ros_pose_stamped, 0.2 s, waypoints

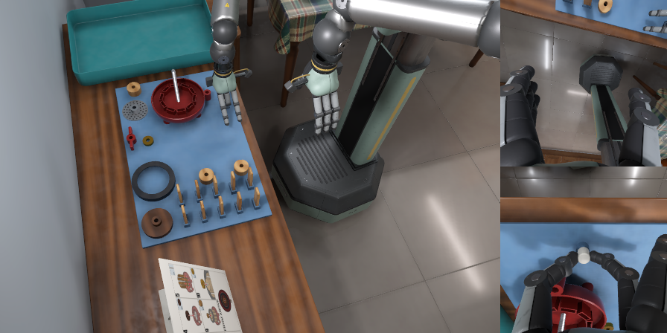R 539 -74 48, 0 1 -100, 5 100 1, 12, tips 0 -15 145, 23 98 134, 0 14 146, -23 98 134. L 418 248 346, 0 0 -100, 0 -100 0, 126, tips 0 76 145, 23 -74 147, 0 -74 147, -23 -74 147. Base. Camera 864 776 1183, -23 -44 -87, -91 40 4
right_pose: {position: {x: 0.5387, y: -0.0736, z: 0.0477}, orientation: {x: 0.025, y: 1.000, z: 0.004, w: 0.000}}
right_gripper: {position: 0.0119}
right_thumb: {thumb_x: 0.0000, thumb_y: -0.0153, thumb_z: 0.1446}
right_index: {index_x: 0.0230, index_y: 0.0975, index_z: 0.1337}
right_middle: {middle_x: 0.0000, middle_y: 0.0143, middle_z: 0.1458}
right_ring: {ring_x: -0.0230, ring_y: 0.0975, ring_z: 0.1337}
left_pose: {position: {x: 0.4179, y: 0.2480, z: 0.3463}, orientation: {x: 1.000, y: 0.000, z: -0.001, w: 0.000}}
left_gripper: {position: 0.1261}
left_thumb: {thumb_x: 0.0000, thumb_y: 0.0757, thumb_z: 0.1449}
left_index: {index_x: 0.0230, index_y: -0.0741, index_z: 0.1465}
left_middle: {middle_x: 0.0000, middle_y: -0.0741, middle_z: 0.1465}
left_ring: {ring_x: -0.0230, ring_y: -0.0741, ring_z: 0.1465}
base: {forward: 0.0000, left: 0.0000, turn_left: 0.000}

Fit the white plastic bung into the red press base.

right_pose: {position: {x: 0.5387, y: -0.0737, z: 0.0584}, orientation: {x: 0.024, y: 1.000, z: 0.004, w: 0.000}}
right_gripper: {position: 0.0003}
right_thumb: {thumb_x: 0.0000, thumb_y: 0.0045, thumb_z: 0.1351}
right_index: {index_x: 0.0230, index_y: 0.0914, index_z: 0.1378}
right_middle: {middle_x: 0.0000, middle_y: -0.0146, middle_z: 0.1305}
right_ring: {ring_x: -0.0230, ring_y: 0.0914, ring_z: 0.1378}
left_pose: {position: {x: 0.4178, y: 0.2481, z: 0.3464}, orientation: {x: 1.000, y: 0.000, z: 0.000, w: 0.000}}
